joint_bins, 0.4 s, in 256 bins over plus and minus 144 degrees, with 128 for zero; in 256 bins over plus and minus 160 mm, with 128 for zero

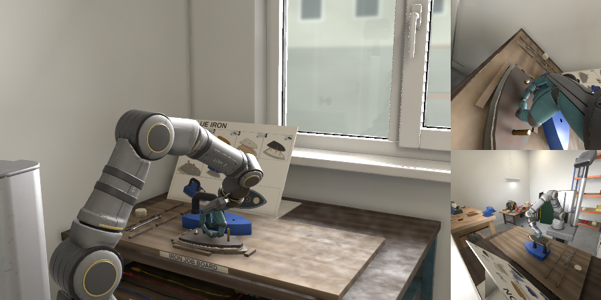R joints 23 23 4 96 39 66 -107, 480 -40 39, 0 0 -100, 35 94 0, 1, tips 15 28 90, 17 47 92, 6 37 53. Torso joints 422. Base. Camera -578 -574 498, 89 42 -19, 42 -91 -1

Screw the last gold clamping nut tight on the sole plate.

121 117 126 143 124 100 165 0 128 128 128 128 128 128 128 128 128 128 128 128 128
